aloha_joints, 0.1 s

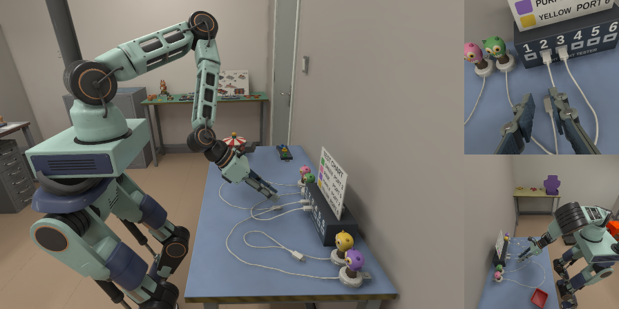R joints -41 67 -39 138 -11 -64 -136, 511 -2 59, 74 2 -68, 4 -100 1, 25. Torso joints 343. Camera 399 -657 497, -1 91 -42, 100 0 -3
[-0.709, 1.177, -0.679, 2.403, -0.193, -1.117, -2.370, 0.18, 0.343]

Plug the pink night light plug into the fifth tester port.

[-0.704, 1.226, -0.652, 2.369, -0.156, -1.124, -2.367, 0.18, 0.343]
